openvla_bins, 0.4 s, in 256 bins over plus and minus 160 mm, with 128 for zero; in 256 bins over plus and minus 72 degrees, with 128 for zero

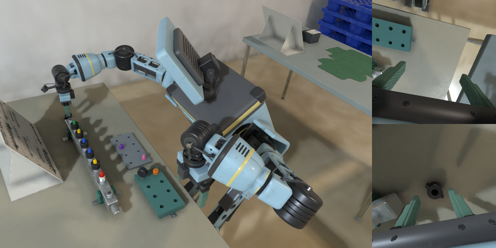R -592 -63 1576, -7 80 60, -38 -58 72, 58. L 15 200 962, -7 80 60, 52 54 -66, 110. Base. Camera 994, 8 -79 -60

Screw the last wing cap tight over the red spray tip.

125 144 140 128 130 129 133 128 128 128 128 128 128 255 128 128 128
